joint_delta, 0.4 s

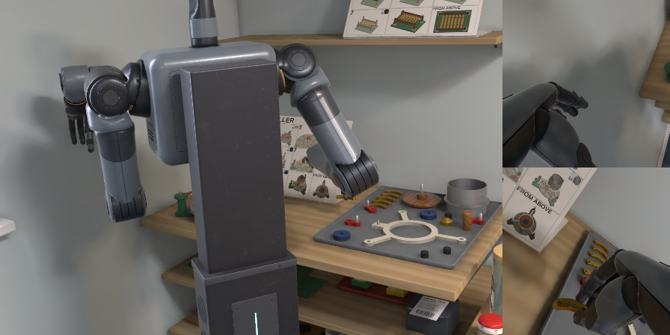R joints -33 18 9 117 -8 -64 59, 321 -505 891, 1 0 -100, 51 -86 0, 7, tips 16 33 124, 24 56 125, 6 56 124, -13 40 58. L joints 8 -2 1 144 -3 -114 -1, 433 259 1146, 0 0 -100, -100 0 0, 96, tips 17 13 122, 29 -106 123, 6 -107 125, -18 -107 121. Torso joints 795. Base. Camera -1263 365 1530, 91 -31 -29, -35 -94 -7

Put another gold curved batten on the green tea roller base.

R571559423520540476425493t502513496i499493498m500495498r500502498 L500500501500501500499500 B500500500
